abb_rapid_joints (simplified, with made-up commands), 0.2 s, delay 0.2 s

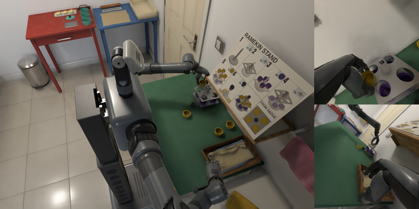R joints -25 107 -28 123 12 24 34, 377 -293 96, 21 18 -96, 39 89 25, 58, tips 17 10 124, 27 84 125, 6 84 124, -16 84 121. L joints 15 50 -18 105 42 -61 30, 615 304 135, 4 -14 -99, -100 4 -4, 46, tips 17 -17 124, 26 -79 125, 6 -80 125, -15 -73 121. Torso joints 720. Base. Camera 5 -607 1148, 18 62 -77, 95 -30 -1
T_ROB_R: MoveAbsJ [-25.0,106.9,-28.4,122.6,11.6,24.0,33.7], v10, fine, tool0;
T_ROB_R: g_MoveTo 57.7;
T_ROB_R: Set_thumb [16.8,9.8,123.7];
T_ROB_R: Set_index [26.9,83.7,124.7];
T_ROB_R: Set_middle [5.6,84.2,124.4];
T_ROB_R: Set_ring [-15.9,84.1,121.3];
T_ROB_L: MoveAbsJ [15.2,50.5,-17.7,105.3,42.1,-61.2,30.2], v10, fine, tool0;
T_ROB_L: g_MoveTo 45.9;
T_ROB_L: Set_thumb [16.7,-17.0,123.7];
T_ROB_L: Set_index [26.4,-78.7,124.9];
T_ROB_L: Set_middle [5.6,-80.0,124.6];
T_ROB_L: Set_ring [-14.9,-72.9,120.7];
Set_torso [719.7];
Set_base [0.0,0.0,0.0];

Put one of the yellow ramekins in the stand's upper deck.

T_ROB_R: MoveAbsJ [-25.3,107.1,-28.2,122.7,12.0,24.0,33.3], v10, fine, tool0;
T_ROB_R: g_MoveTo 58.0;
T_ROB_R: Set_thumb [16.8,9.5,123.7];
T_ROB_R: Set_index [26.6,83.9,124.7];
T_ROB_R: Set_middle [5.6,84.4,124.4];
T_ROB_R: Set_ring [-15.6,84.3,121.3];
T_ROB_L: MoveAbsJ [23.3,45.9,-22.3,96.9,40.0,-60.6,30.1], v200, fine, tool0;
T_ROB_L: g_MoveTo 30.7;
T_ROB_L: Set_thumb [17.7,-24.5,122.5];
T_ROB_L: Set_index [26.4,-72.4,124.6];
T_ROB_L: Set_middle [5.6,-77.7,124.3];
T_ROB_L: Set_ring [-15.0,-72.8,120.8];
